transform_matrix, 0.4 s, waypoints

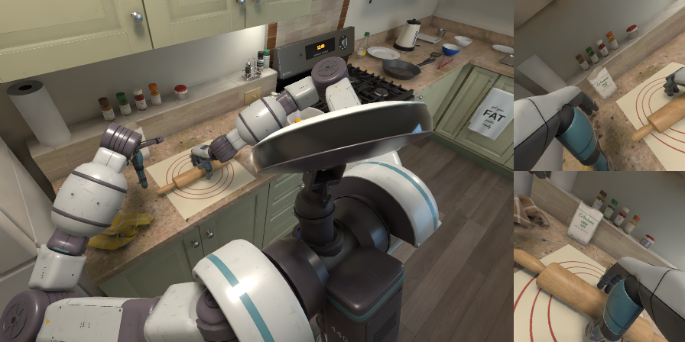R 736 -56 952, 13 1 -99, 99 6 13, 75, tips 22 10 153, 30 106 155, 6 105 155. L 715 201 1100, 0 0 -100, -100 0 0, 119, tips 21 14 152, 30 -130 154, 6 -130 154. Base. Camera -66 287 1796, 55 -45 -71, -60 -80 4
right matrix: -0.063 0.989 0.134 0.736 0.998 0.062 0.010 -0.056 0.002 0.135 -0.991 0.952; gripper: 0.075; thumb: 0.022 0.010 0.153; index: 0.030 0.106 0.155; middle: 0.006 0.105 0.155
left matrix: 0.000 -1.000 0.000 0.715 -1.000 0.000 0.000 0.201 0.000 0.000 -1.000 1.100; gripper: 0.119; thumb: 0.021 0.014 0.152; index: 0.030 -0.130 0.154; middle: 0.006 -0.130 0.154
base: 0.000 0.000 0.000

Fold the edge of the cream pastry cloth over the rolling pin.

right matrix: -0.073 0.988 0.132 0.729 0.997 0.072 0.011 -0.057 0.002 0.133 -0.991 0.987
left matrix: 0.000 -1.000 0.000 0.714 -1.000 0.000 0.000 0.201 0.000 0.000 -1.000 1.101
